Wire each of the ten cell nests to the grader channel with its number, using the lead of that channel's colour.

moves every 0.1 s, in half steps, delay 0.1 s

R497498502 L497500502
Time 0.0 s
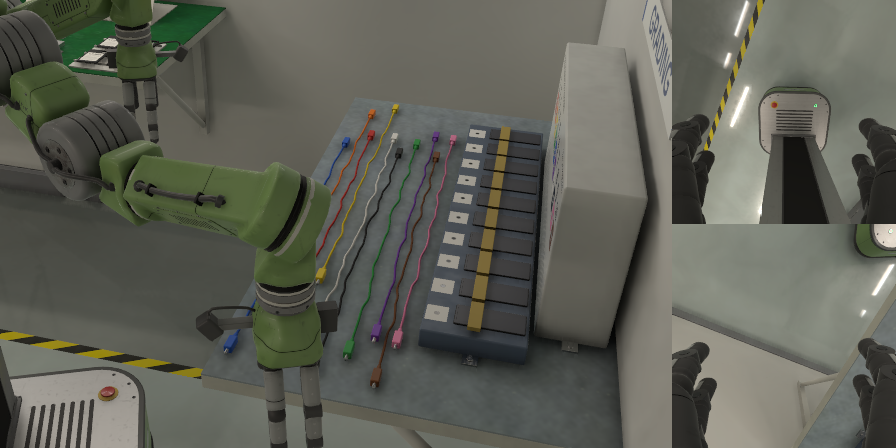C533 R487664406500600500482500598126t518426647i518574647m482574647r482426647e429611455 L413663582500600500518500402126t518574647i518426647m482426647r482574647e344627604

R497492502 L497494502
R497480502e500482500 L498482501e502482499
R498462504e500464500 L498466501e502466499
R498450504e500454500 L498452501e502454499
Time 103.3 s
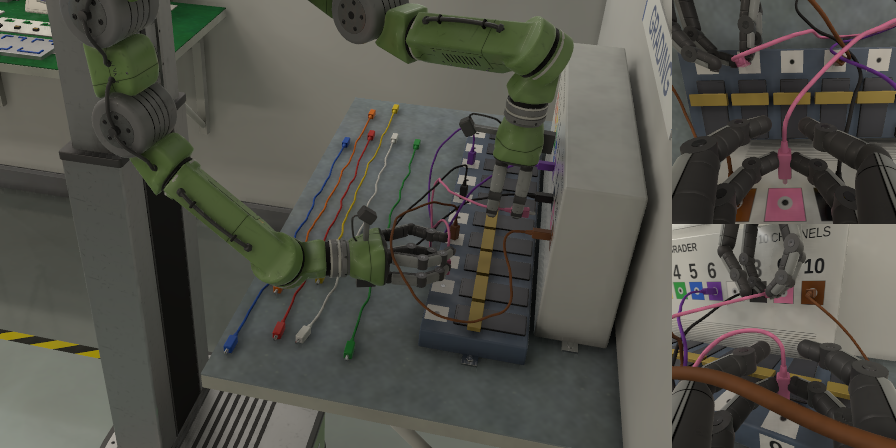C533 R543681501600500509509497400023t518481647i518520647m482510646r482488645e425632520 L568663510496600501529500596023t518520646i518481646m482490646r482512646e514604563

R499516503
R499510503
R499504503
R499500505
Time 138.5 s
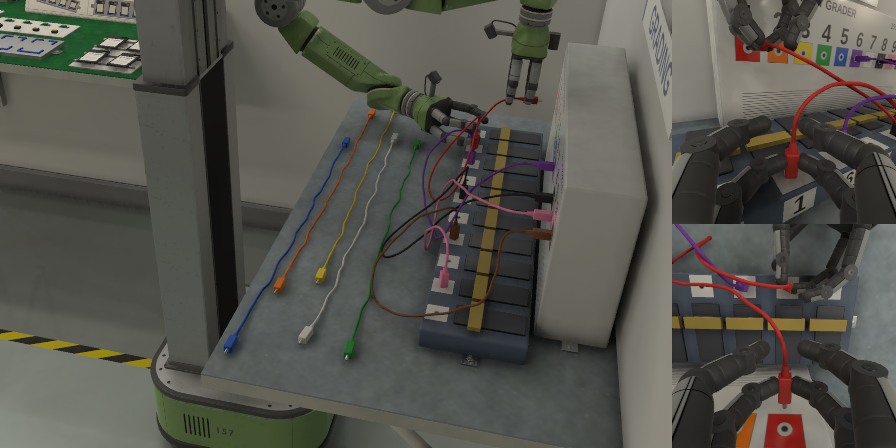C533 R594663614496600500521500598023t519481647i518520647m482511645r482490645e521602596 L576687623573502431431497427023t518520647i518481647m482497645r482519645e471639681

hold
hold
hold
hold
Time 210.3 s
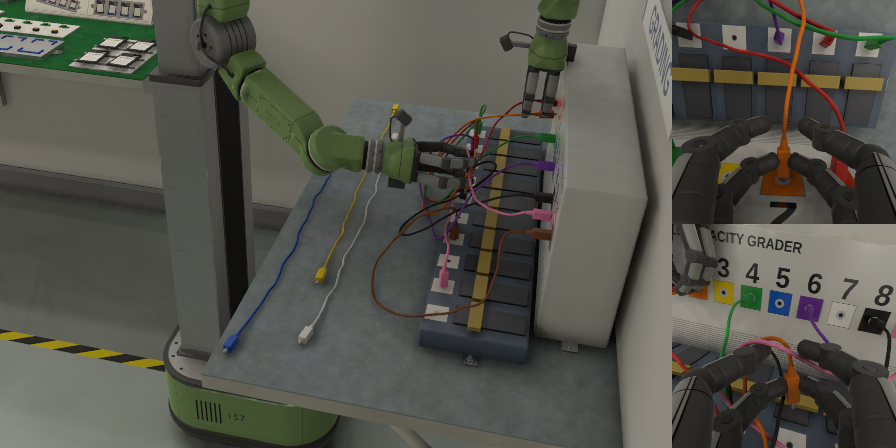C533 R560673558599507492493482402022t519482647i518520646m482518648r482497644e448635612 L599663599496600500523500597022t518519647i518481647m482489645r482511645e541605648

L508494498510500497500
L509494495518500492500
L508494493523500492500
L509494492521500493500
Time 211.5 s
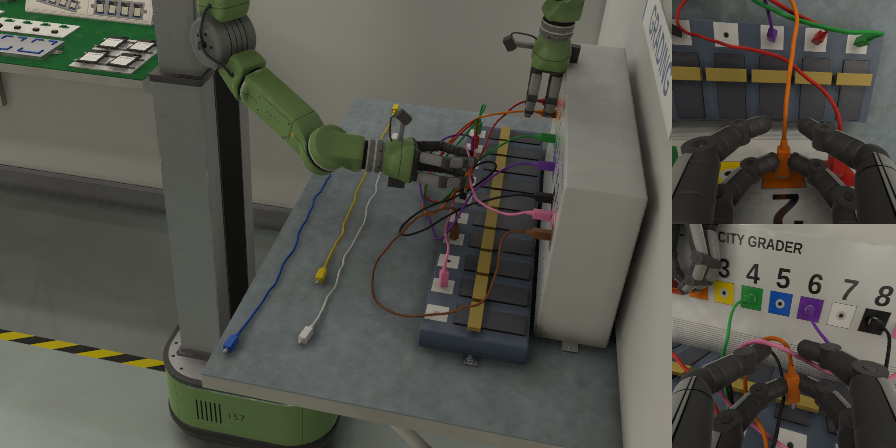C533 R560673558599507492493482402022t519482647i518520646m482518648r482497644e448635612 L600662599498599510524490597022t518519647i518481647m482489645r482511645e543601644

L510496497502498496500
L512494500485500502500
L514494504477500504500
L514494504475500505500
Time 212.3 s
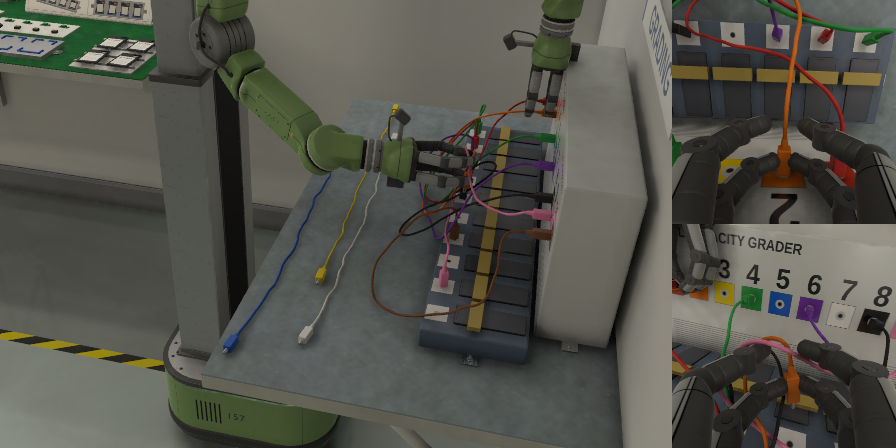C533 R559672558599507492493482402022t519482647i518520646m482518648r482497644e448635612 L600662599496600501524499597022t518519647i518481647m482490645r482511645e543602646

L515500498497500499500
L515500498
L515502498
hold
L504502500
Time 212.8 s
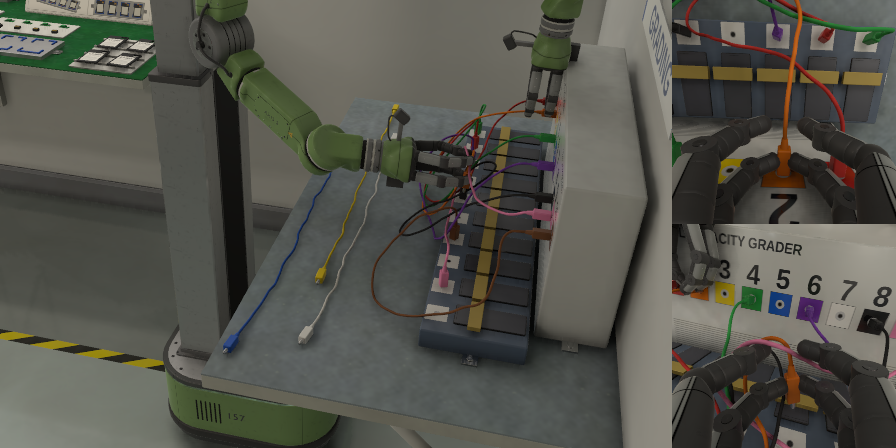C533 R559672558599507492493482402022t519482647i518520646m482518648r482497644e448635612 L600663599497600501524500597022t518519647i518481647m482490645r482511645e543602647

L497500502
L497500502
hold
hold
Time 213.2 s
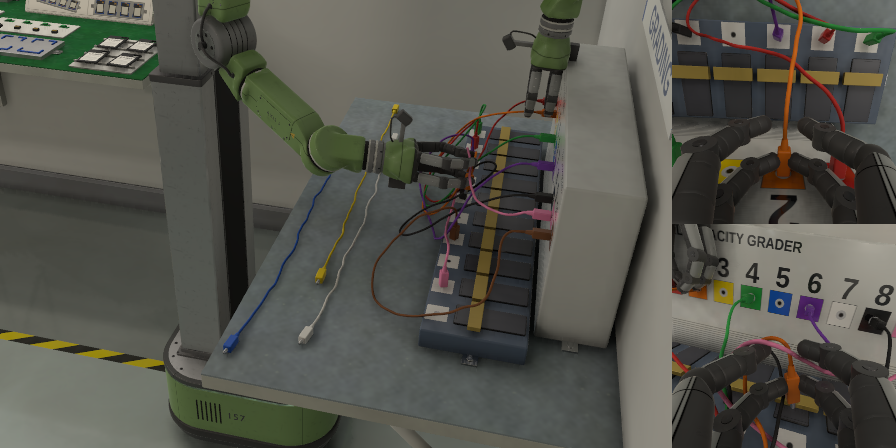C533 R560673557599507492493482402022t519482647i518520646m482518648r482497644e448635612 L600663599496600501524500597022t518519647i518481647m482490645r482511645e542604647

hold
hold
hold
hold
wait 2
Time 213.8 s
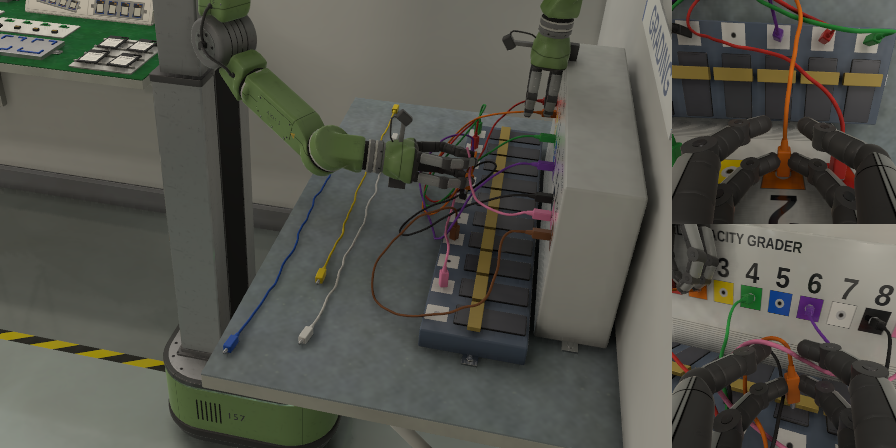C533 R560673558599507492493482402022t519482647i518520646m482518648r482497644e448635612 L600663599496600501524500597022t518519647i518481647m482490645r482511645e542604648

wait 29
Lm500543468r500456467
Lm500519491r500480491
Lm500500501r500500501
Lt500502500i500498500m500499500r500501500
Lt500503500i500497500m500499499
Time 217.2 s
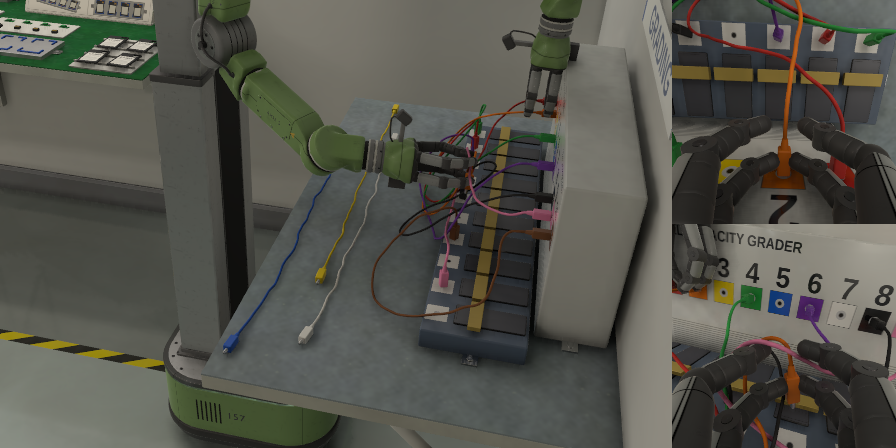C533 R560673558599507492493482402022t519482647i518520646m482518648r482497644e448635612 L600662599497600500524500597022t518519647i518481647m482489646r482513646e542604648

Lt500503500i500497500m500499499r500501499
Lt500503500i500497500m500498500r500502499
Lt500501500i500499500m500498500
Lt500499500
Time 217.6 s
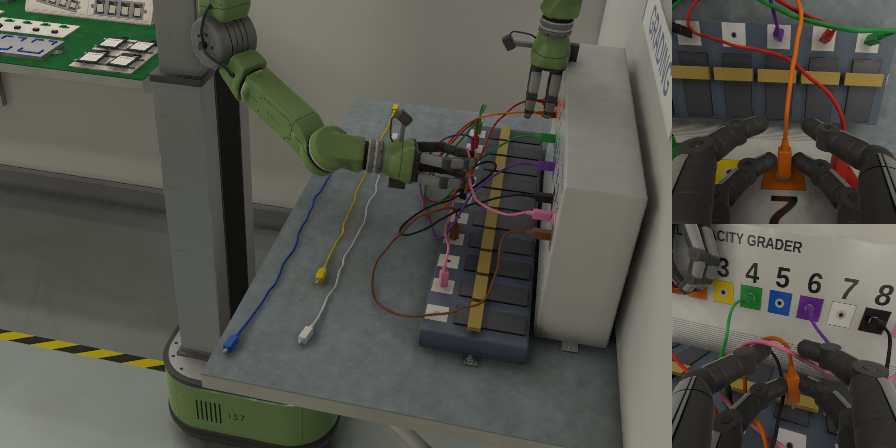C533 R560673557599507492493482402022t519482647i518520646m482518648r482497644e448635612 L600663599496600500524500597030t518523647i518477647m482486645r482516646e542604648

Lm500495500r500504500
Lm500494501r500505501
L498492504m500494501r500505501
L496486505
L487478510499498498500
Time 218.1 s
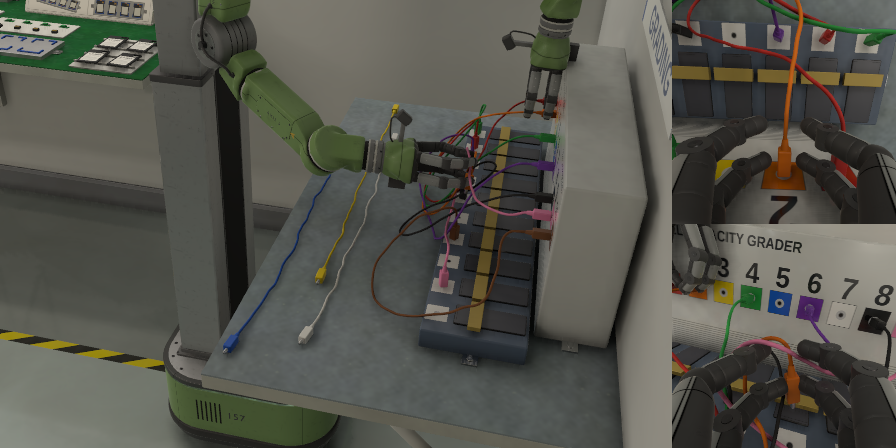C533 R560673557599507492493482402022t519482647i518520646m482518648r482497644e448635612 L600662599497600500524500597028t518522646i518477647m482480646r482520646e542604648

L480474518498494497500
L471476537493484492500
L460484559490472490500e445562557
L450494582490462490500e434570570
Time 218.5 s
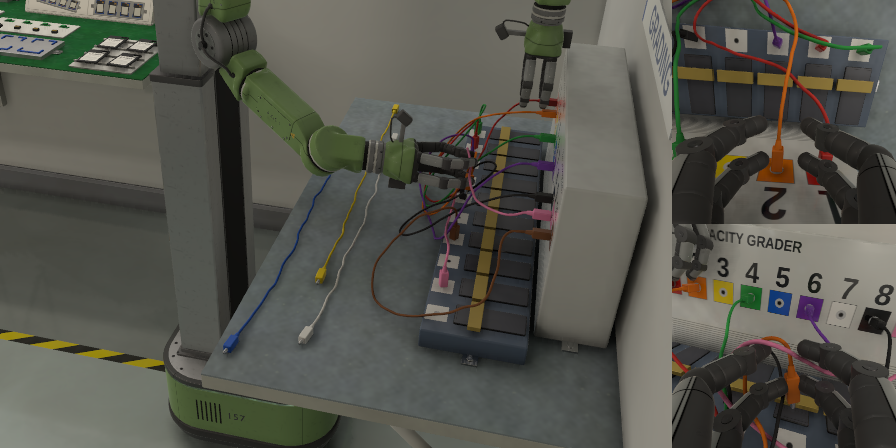C533 R560673557599507492493482402022t519482647i518520646m482518648r482497644e448635612 L596657603500600498518502598028t518522646i518477647m482479646r482521646e537609652

L444500596491454492500e428566576
Re501502497 L441506603493450495500e423550578
L440508601492448498500
L442510600494446501500
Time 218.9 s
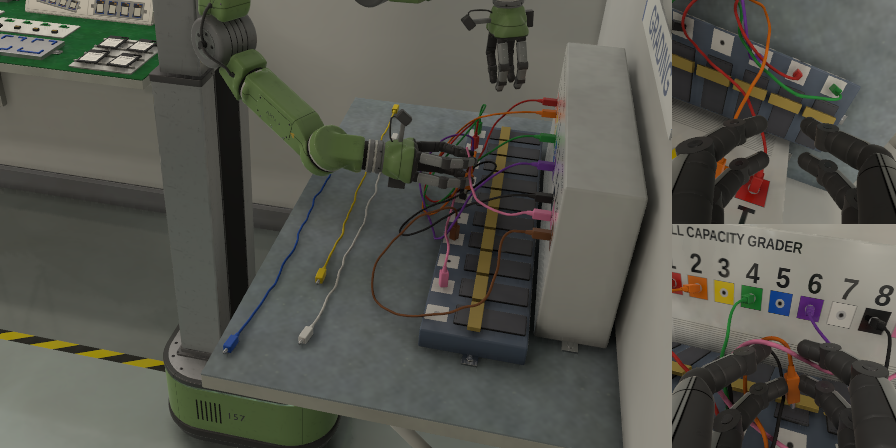C533 R560673558599507492493482402022t519482647i518520646m482518648r482497644e448635612 L585657621509599492487510599028t518522646i518477647m482479646r482521646e521623668

L445512598498446504500
L450516590499446505500
L456518585499444507500
L460520580501444511500
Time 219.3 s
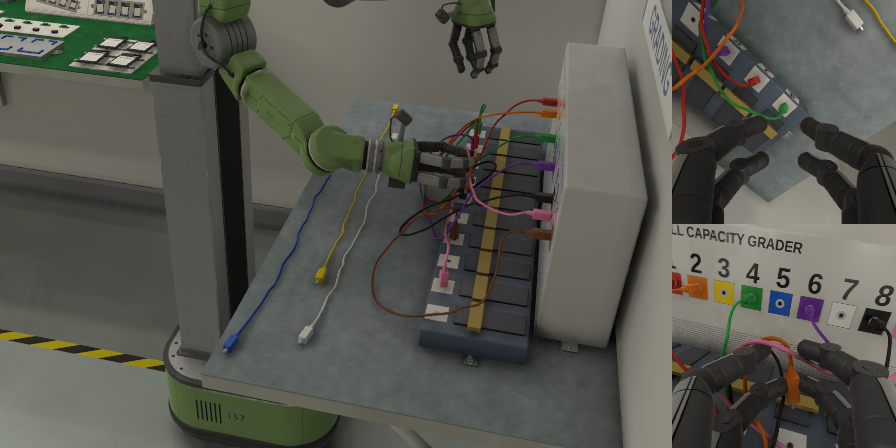C533 R560673558599507492493482402022t519482647i518520646m482518648r482497644e448635612 L573659642512599492450513586028t518522646i518477647m482479646r482521646e504627682

L465520575504446511500
L466520570504446511500
L467520567504446511500
L470518561503450510500e470498512
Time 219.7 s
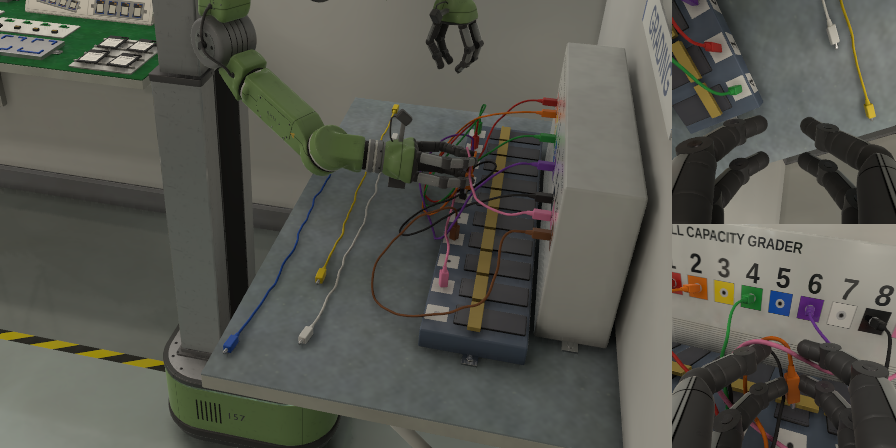C533 R560673558599507492493482402022t519482647i518520646m482518648r482497644e448635612 L565663658507600497419507558028t518522646i518477647m482479646r482521646e494626688

Re500496500 L475516553505458509500e477500508
L482512538504468507500
L491504521502480503500
L496502509503490501500
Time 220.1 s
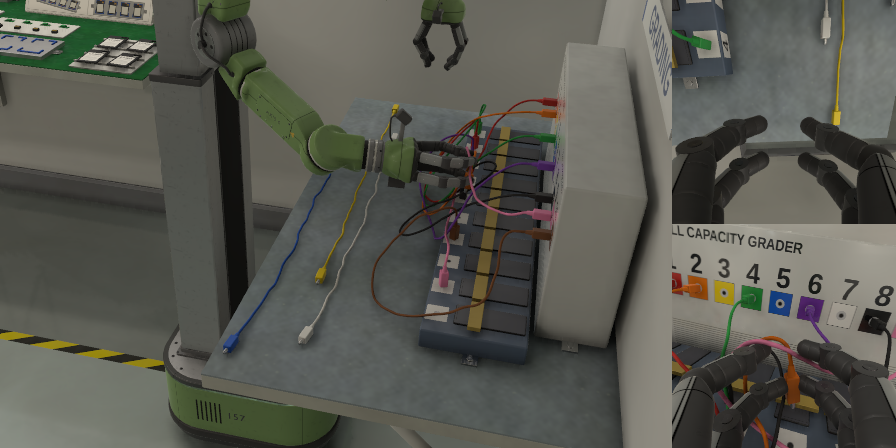C533 R560673558599507492493482402022t519482647i518520646m482518648r482497644e448635612 L560667669501600500405501530028t518522646i518477647m482479646r482521646e489626690

L497500502
L497500499
hold
hold
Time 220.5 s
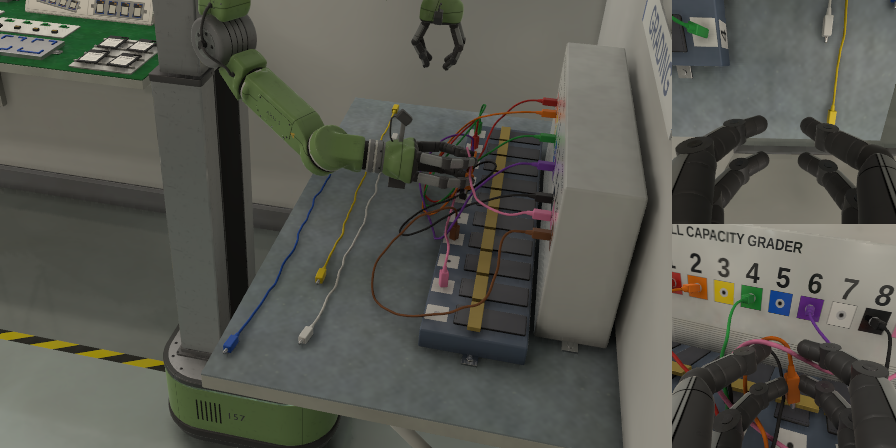C533 R560673558599507492493482402022t519482647i518520646m482518648r482497644e448635612 L559667670500600501403500525028t518522646i518477647m482479646r482521646e488625690

hold
hold
L500498500
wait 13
B498500500
B490500500
B475500500
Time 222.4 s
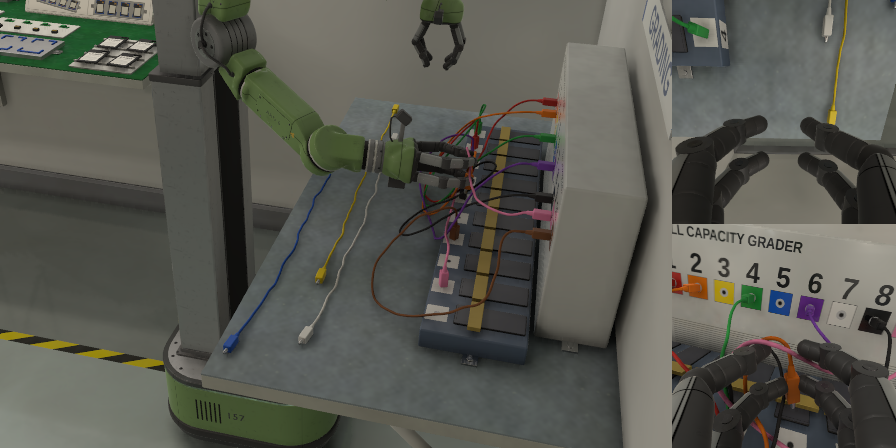C533 R560673558599507492493482402022t519482647i518520646m482518648r482497644e448635612 L559667670500600501403500526028t518522646i518477647m482479646r482521646e488625690

B462501500
B455501500
L486494503 B458501500
B469500500
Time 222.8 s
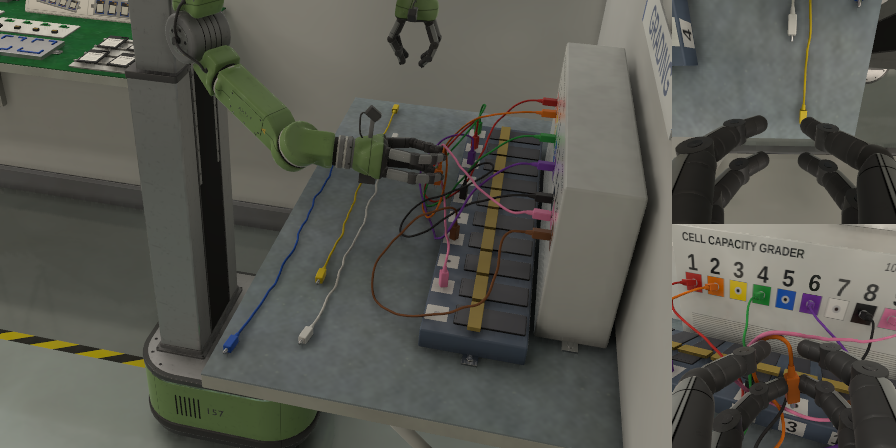C533 R544673562599507492493482402022t519481647i518520646m482518648r482497644e434635616 L543667675500600501403500526028t518522646i518477647m482479646r482521646e474625694

B486500500
hold
hold
hold
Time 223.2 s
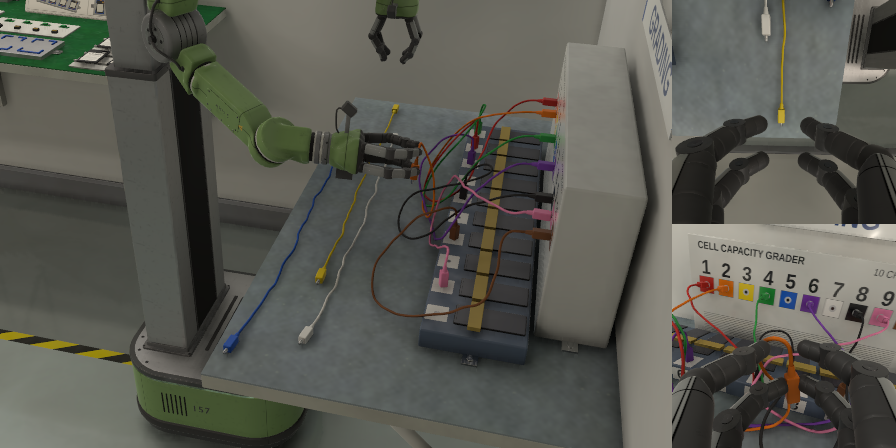C533 R538673563599507492493482402023t519481647i518520646m482518648r482497644e427635617 L537667676501600501403500526028t518522646i518477647m482479646r482521646e467626696

hold
hold
hold
hold
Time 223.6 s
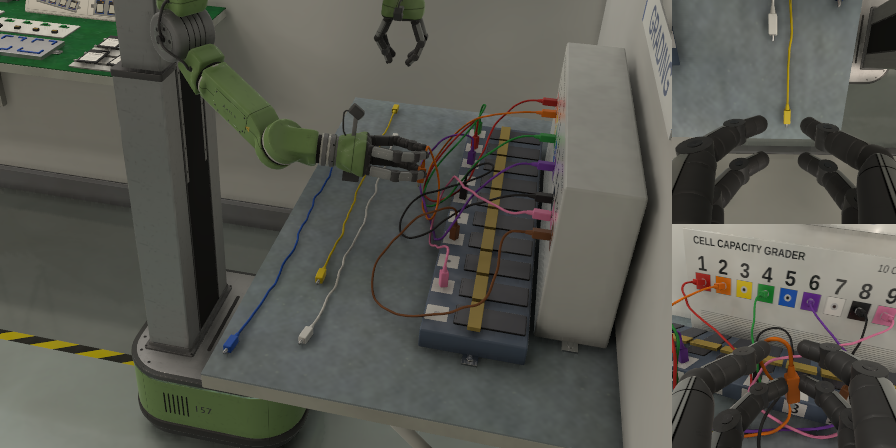C533 R539673563599507492493482402023t519481647i518520646m482518648r482497644e427635617 L538667676500600501403500526028t518522646i518477647m482479646r482521646e467625696

hold
hold
hold
hold
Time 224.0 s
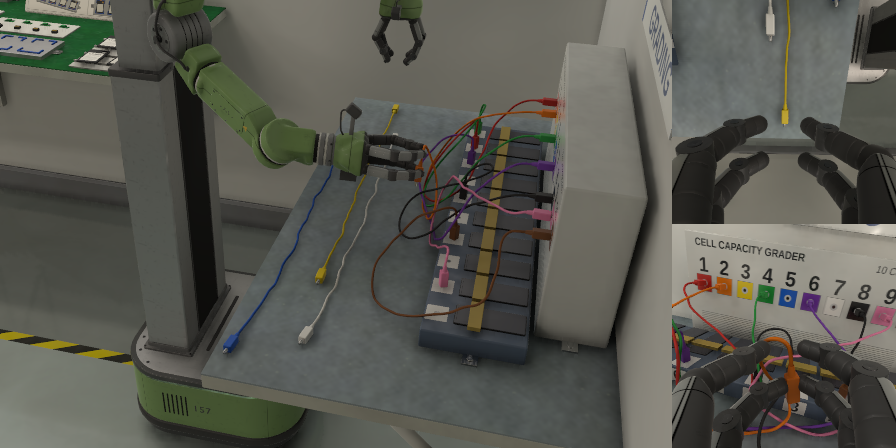C533 R539673563599507492493482402023t519481647i518520646m482518648r482497644e427635617 L538667676500600501403500526028t518522646i518477647m482479646r482521646e467625696

hold
R499496510502500499500
R506496522503498498500
R516494537505496497500
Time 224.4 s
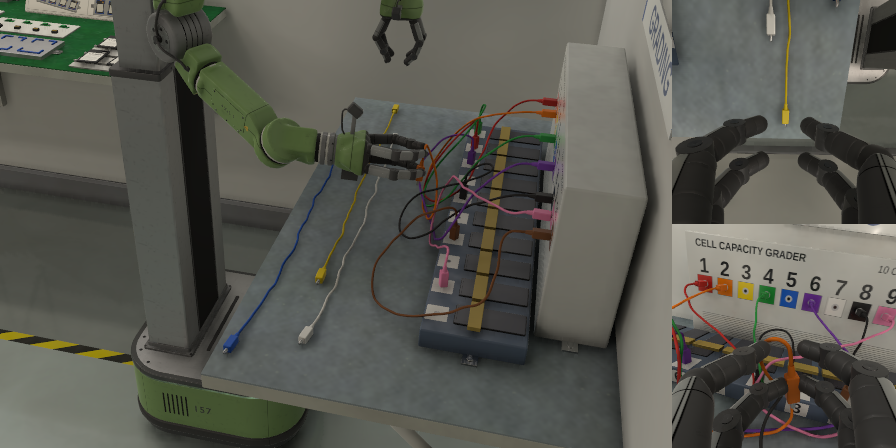C533 R539673565599507492493483402023t519481647i518520646m482518648r482497644e426635617 L538667676500600501403500526028t518522646i518477647m482479646r482521646e467625696

R525494548508494498500
R531494554508494498500
R534496556507494496500
R539498556509494495500
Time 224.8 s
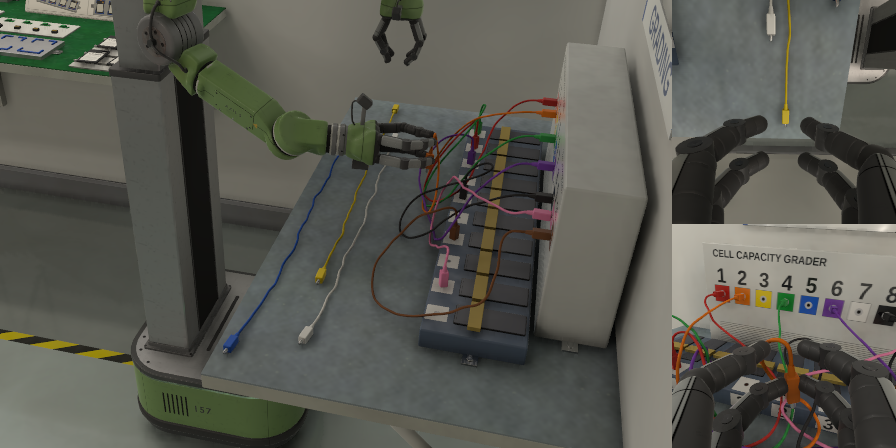C533 R545671575600505496497488401023t519481647i518520646m482518648r482497644e423634613 L538667676500600501403500526028t518522646i518477647m482479646r482521646e467625696

R543502551510494497500
R545506546510494497500
R546508541510492497500
R545514527510492497500
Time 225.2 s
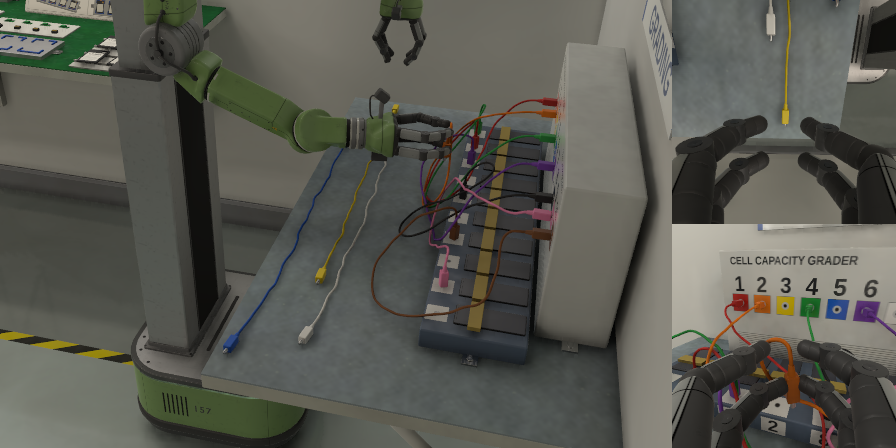C533 R554672586600503500500495400023t519481647i518520646m482518648r482497644e424636606 L538667676500600501403500526028t518522646i518477647m482479646r482521646e467625696

R543518515509494495500
R536520503507494496500
R529520495506496499500
R519514494504498500500
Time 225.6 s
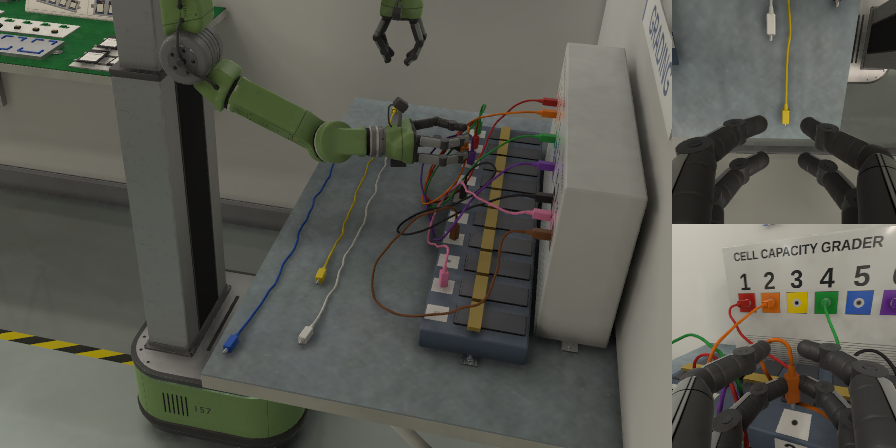C533 R563676588600499505505501400023t519481647i518520646m482518648r482497644e434639602 L538667676500600501403500526028t518522646i518477647m482479646r482521646e467625696

R510508497502498499500
hold
hold
hold
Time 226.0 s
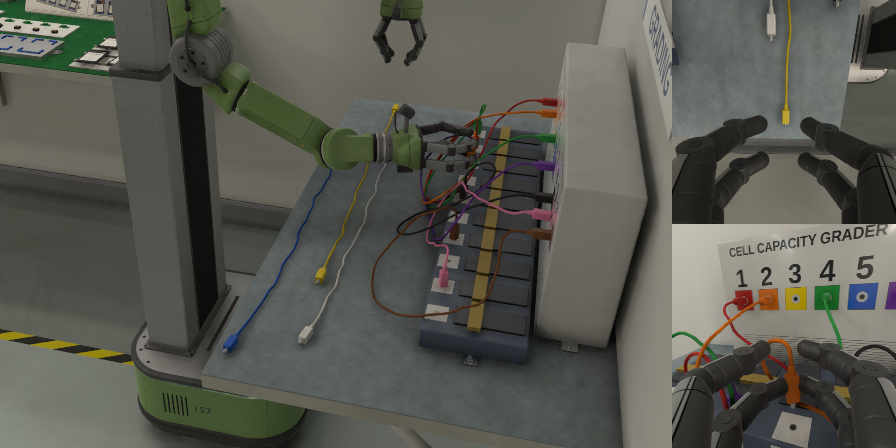C533 R565678588600499506506502400023t519481647i518520646m482518648r482497644e439639601 L538667676500600501403500526028t518522646i518477647m482479646r482521646e467625696

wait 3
R496500500 L496498500
hold
hold
L498500501
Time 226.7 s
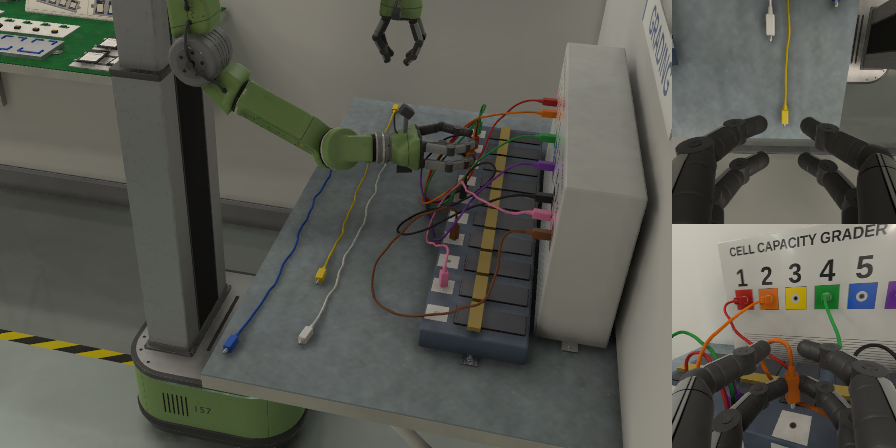C533 R565678588600499506506502400023t519481647i518520646m482518648r482497644e438639601 L538667676500600501403500526028t518522646i518477647m482479646r482521646e467625696

hold
R500508500
R501516502
R501522502
